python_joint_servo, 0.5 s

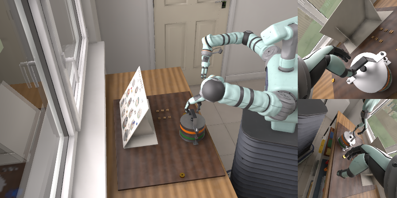R joints 54 77 -38 111 136 -82 -20, 429 -226 1015, 1 0 -100, 8 100 0, 48, tips 13 9 105, 20 69 106, 5 69 105. L joints 113 49 -103 126 96 -99 161, 440 105 989, 1 -1 -100, -90 -43 -1, 35, tips 13 -15 105, 20 -63 105, 6 -63 106. Torso joints 256. Base. Camera 280 1259 1954, 26 -75 -61, -95 -30 -4
right.servo_j([0.935, 1.339, -0.667, 1.944, 2.374, -1.427, -0.353])
right.gripper.move(0.048)
right.move_thumb(0.013, 0.009, 0.105)
right.move_index(0.020, 0.069, 0.106)
right.move_middle(0.005, 0.069, 0.105)
left.servo_j([1.965, 0.852, -1.804, 2.197, 1.667, -1.735, 2.806])
left.gripper.move(0.035)
left.move_thumb(0.013, -0.015, 0.105)
left.move_index(0.020, -0.063, 0.105)
left.move_middle(0.006, -0.063, 0.106)
torso.move(0.256)
base.move(0.000, 0.000, 0.000)

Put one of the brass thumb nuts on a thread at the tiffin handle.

right.servo_j([0.934, 1.339, -0.667, 1.942, 2.374, -1.428, -0.354])
right.move_middle(0.005, 0.070, 0.106)
left.servo_j([1.921, 1.169, -1.880, 2.319, 1.584, -1.721, 2.751])
left.gripper.move(0.036)
left.move_index(0.020, -0.064, 0.105)
left.move_middle(0.006, -0.064, 0.106)
base.move(0.000, 0.000, -0.001)
